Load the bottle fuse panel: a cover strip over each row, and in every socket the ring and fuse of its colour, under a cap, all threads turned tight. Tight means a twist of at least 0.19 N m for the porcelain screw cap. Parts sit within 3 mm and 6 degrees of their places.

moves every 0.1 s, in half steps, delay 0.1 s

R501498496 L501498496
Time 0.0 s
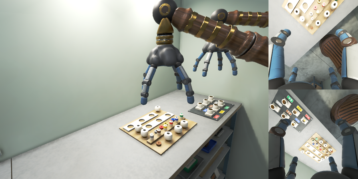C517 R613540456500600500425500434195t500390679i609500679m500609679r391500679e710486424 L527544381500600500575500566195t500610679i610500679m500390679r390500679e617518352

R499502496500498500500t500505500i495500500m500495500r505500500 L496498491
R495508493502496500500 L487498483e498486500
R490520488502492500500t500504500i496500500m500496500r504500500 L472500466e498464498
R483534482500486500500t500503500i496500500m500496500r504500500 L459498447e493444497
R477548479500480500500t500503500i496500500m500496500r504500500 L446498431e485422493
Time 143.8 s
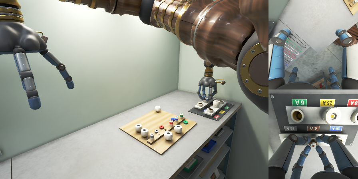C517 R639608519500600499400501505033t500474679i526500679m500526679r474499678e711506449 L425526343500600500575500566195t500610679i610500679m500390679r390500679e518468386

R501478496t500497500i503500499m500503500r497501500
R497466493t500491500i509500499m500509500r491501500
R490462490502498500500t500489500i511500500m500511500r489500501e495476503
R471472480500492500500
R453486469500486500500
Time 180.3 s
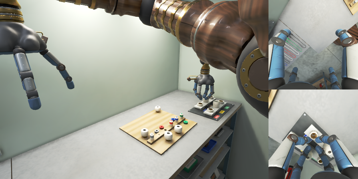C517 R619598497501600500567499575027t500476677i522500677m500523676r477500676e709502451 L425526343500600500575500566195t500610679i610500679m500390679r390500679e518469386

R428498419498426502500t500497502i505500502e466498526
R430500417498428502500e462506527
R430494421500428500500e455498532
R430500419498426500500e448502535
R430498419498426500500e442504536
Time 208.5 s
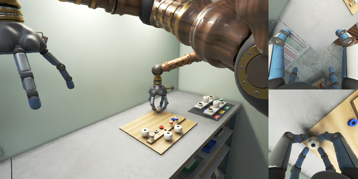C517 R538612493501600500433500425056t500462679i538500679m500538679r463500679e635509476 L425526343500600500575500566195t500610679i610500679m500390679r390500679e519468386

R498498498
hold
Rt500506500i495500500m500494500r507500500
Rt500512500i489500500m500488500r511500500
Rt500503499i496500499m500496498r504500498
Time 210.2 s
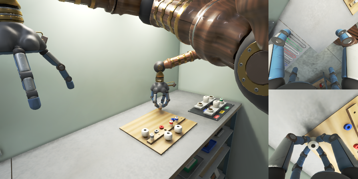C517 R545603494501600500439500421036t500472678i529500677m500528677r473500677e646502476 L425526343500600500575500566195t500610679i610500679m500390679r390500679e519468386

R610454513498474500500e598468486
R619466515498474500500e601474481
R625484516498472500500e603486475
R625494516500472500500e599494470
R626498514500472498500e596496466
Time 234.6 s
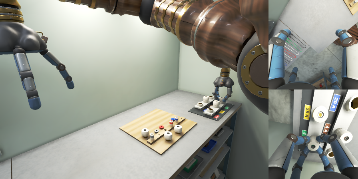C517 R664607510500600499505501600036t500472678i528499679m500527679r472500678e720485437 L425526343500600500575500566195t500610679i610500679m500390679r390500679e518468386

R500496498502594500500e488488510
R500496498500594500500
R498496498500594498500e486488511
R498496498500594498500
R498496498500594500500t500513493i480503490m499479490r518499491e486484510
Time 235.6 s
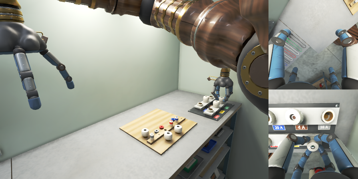C517 R664607510500600500599500486033t500473678i524491677m509526678r472511677e715477440 L425526343500600500575500566195t500610679i610500679m500390679r390500679e518468386

Rt501514493i484519491m482480489r520478489
Rt501514493i484520491m481480489
Rt501511495i486511493m489483492r517486492
Rt500504498i496504498m496495498r505496498
Rt500499500i501500500m500501500r499500500
Rt500499500m499501500
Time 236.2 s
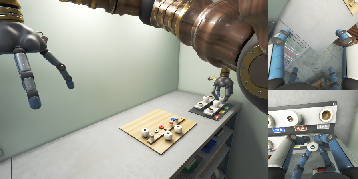C517 R664607510500600500599500486035t500472678i525491677m510526678r472512677e716477440 L425526343500600500575500566195t500610679i610500679m500390679r390500679e518468386

Rt500498500i501501500m499502500r498499500
Rt500498500i501501500m498502500r497499500
Rt500494500i506503500m497507500r494498501
Rt500494500i510505500m495510500r494494501
Rt500495500i511506500m493508500r495492501
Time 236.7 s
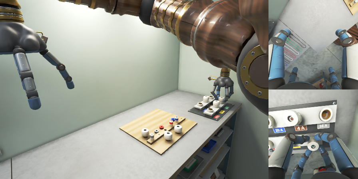C517 R664607510500600500599500484046t500467679i530492678m508532678r467510678e716477440 L425526343500600500575500566195t500610679i610500679m500390679r390500679e518468386

Ri506507501m494504500r497493500
Ri502505501r498495500
Ri499503501m498500500
hold
hold
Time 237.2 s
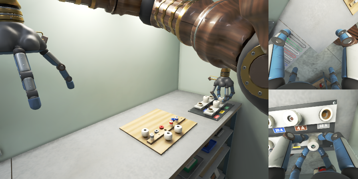C517 R664607510500600500599500484055t500463679i537500679m501538678r463501679e716477440 L425526343500600500575500566195t500610679i610500679m500390679r390500679e518468386

R500488498r500499500
R500476498
R498464498
R499458496t500502500i497500500m500498500r502500500
R493468493500496500500t500508500i492500500m500492500r508500500
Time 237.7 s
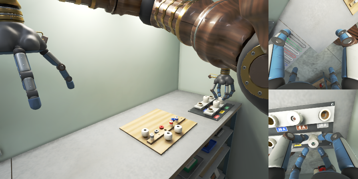C517 R664600510500600500599500484054t500463679i537500679m500537678r463500679e716473438 L425526343500600500575500566195t500610679i610500679m500390679r390500679e518468386

R480484486500488500500t500502500i499500499m500498500r501500500
R460494474498474500500t500504499i493500498m500494498r506500498e485494513
R440498462500460500500t500502500i498500500m500498500r502500500e481492517
R416498447500444500500t500504501i497500501m500497501r503500501e475496522
R399498434500434500500t500503501i497500501m500498501r502500501e474508528
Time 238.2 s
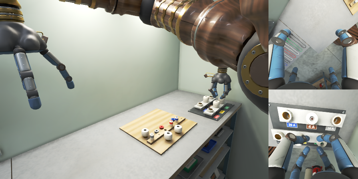C517 R651599502500600500599500515041t500470679i530500679m500531679r469500679e712470440 L425526343500600500575500566195t500610679i610500679m500390679r390500679e518468386

R391498430500430500500t500503500m500496500r504500500e484534530
R389498430500428500500t500504498i495500498m500495498r505500498
R389498430498428500500t500508496i489500495m500489495r511500495
R387498429498428500500t500501500i499500500m500499500r501500500e441512552
R387498429498428502500t500502500i496500499m500497499r503500499e433510552
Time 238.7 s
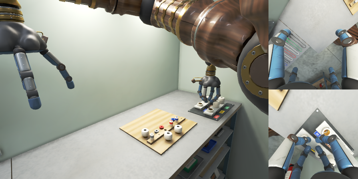C517 R620599483501600500566499575026t500477676i522500676m500523676r478500676e703475450 L425526343500600500575500566195t500610679i610500679m500390679r390500679e518468386

R387498429500428502500t500504498i493500497m500494497r506500497e425512553
R387498429500428502500t500497501i504500502m500503502r497500502e418516554
R387498429498428500500e408518556
R387498429498430500500e396520553
R387498429500430502500e393520547
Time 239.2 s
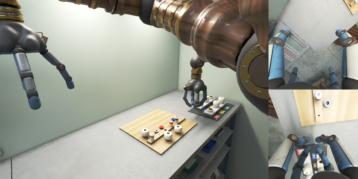C517 R588599465501600500502500600033t500474678i526500679m500526678r474500678e679478465 L425526343500600500575500566195t500610679i610500679m500390679r390500679e519468386

R389498430500428502500e390520540
R390498428500428500500e381522536
R388498428498428500500e374522529
R387498429498428502500e374522521
R389500432500428502500e375524513
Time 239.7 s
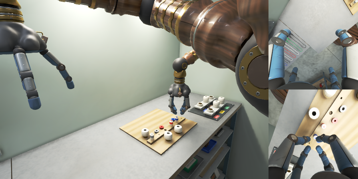C517 R557599446501600500437501578034t500473679i527500679m500527679r474500679e646482473 L425526343500600500575500566195t500610679i610500679m500390679r390500679e519468386

R393498433500428502500e377526505
R402498436500430502500e387522497
R415500445500432502500e402520491
R433506457500440502500e422526491
R450512466500452502500e437524490
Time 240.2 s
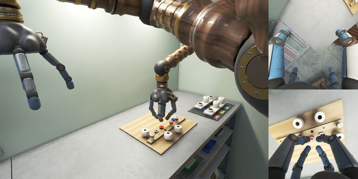C517 R531600431501600500403501524034t500473679i527500679m500527679r474500679e617488473 L425526343500600500575500566195t500610679i610500679m500390679r390500679e519468386

R466514477500466502500
R480514486500480500500
R493508493500492500500
R499502496
hold
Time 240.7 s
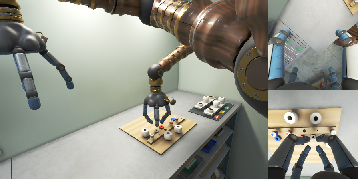C517 R526603428501600500400501506034t500473679i527500679m500527679r474500679e610491472 L425526343500600500575500566195t500610679i610500679m500390679r390500679e519468386

hold
hold
hold
hold
R502500500
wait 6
R498506500t500505500i495500500m500495500r505500500
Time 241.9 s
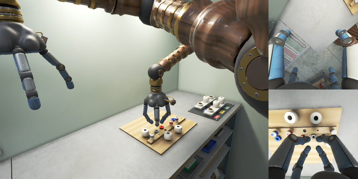C517 R526603428501600500400501506034t500473679i527500679m500527679r474500679e611491472 L425526343500600500575500566195t500610679i610500679m500390679r390500679e519468386

R496518499t500510500m500490500
R498532500t500505500i494500500m500495500r505500500
R500540500t500505500i494500500m500494500r505500500
R502538498i494500500r505500500e490526500
R502530498t500503499i496500498m500495498r504500498e488518498
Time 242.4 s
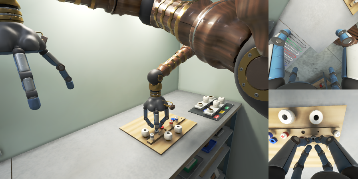C517 R525611428501600499400501506017t500482679i519500679m500518679r481500679e609497472 L425526343500600500575500566195t500610679i610500679m500390679r390500679e519468386

R503522496t500501500i498500499m500498499r502500499
R500512498r501500500
R498502502
R495502505i501501501
R490502510
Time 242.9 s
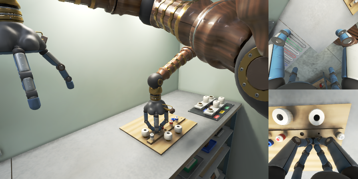C517 R525615429501600499400501506014t500483679i516499678m500516678r483500679e608499472 L425526343500600500575500566195t500610679i610500679m500390679r390500679e519468386

R485500515i502501502
R484500517i502502502
R484502517i502502502
R490502512i502503502
R492502509t500498500i505503502m500503501r498500500
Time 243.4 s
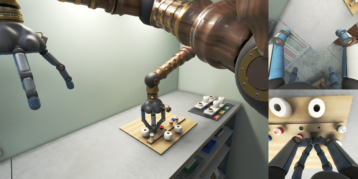C517 R521614433501600499400501506014t500483679i516499678m500516678r483500679e607500472 L425526343500600500575500566195t500610679i610500679m500390679r390500679e519468386

R497498504
R500494500t500497500i507503501m500503500r497500500
R505488495t500493500i512502501m500508500r493500500
R508486489t500498500i504500500m500503500r497500500e502486500
R508490491t500494500i505499499m500507500r493500500
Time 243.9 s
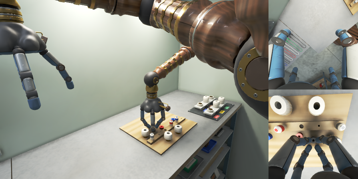C517 R521613433501600499400501506026t500477679i526501680m500523679r477500678e607498472 L425526343500600500575500566195t500610679i610500679m500390679r390500679e519468386

Rt500495500
hold
Rt500498500
R500498498
hold
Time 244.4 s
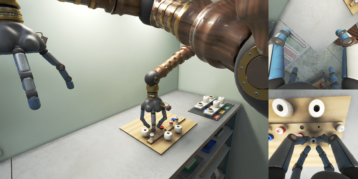C517 R522612432501600500400501506035t500472679i528501679m500527678r473500678e607497472 L425526343500600500575500566195t500610679i610500679m500390679r390500679e519468386

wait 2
R500504498m500501500r499500500
R501512496
R501518496
R502520498
R502516498
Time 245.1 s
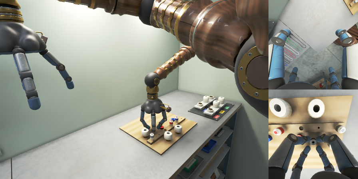C517 R522615432501600500400501506036t500472679i528501679m500528679r472500679e607500472 L425526343500600500575500566195t500610679i610500679m500390679r390500679e519468386

R500508498
R500504498
hold
R502502498
Rt500505500i495499500m500496500r505500500
Rt500511500i490499500m500490500r510500500
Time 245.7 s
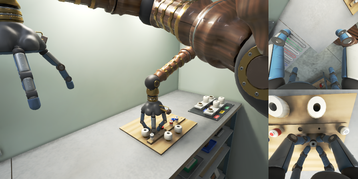C517 R522617432501600500400501506036t500472679i527501678m500528678r472500678e606501472 L425526343500600500575500566195t500610679i610500679m500390679r390500679e519468386

Rt500511500i489500500m500489500r511500500
Rt500502499i496500499m500496499r504500499
Rt500505496i492500495m500492495r508500495
Rt500509493i486500491m500486491r514500491
Rm500486492
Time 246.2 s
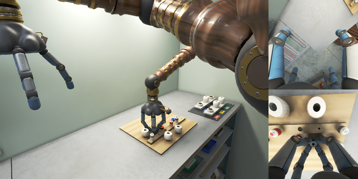C517 R522617432501600500400501506021t500480678i520500678m500521678r480500678e607501472 L425526343500600500575500566195t500610679i610500679m500390679r390500679e519468386

hold
hold
hold
R500496498
R500490498
R500484498
